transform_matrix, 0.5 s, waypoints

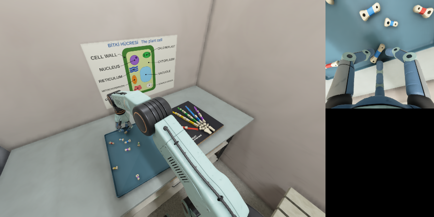R 625 107 40, 0 0 -100, 83 56 0, 31, tips 0 -23 147, 21 12 146, -20 12 146. Base. Camera 52 165 646, 65 -41 -64, -53 -85 0
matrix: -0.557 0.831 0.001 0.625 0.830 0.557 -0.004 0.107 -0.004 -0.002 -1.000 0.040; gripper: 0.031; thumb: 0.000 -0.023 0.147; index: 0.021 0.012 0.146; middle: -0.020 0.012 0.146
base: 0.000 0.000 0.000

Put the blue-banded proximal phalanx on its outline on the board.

matrix: -0.557 0.831 0.001 0.628 0.831 0.557 -0.004 0.107 -0.003 -0.002 -1.000 0.022; gripper: 0.021; thumb: 0.000 -0.019 0.146; index: 0.017 0.010 0.146; middle: -0.016 0.010 0.146
base: -0.001 0.000 0.000
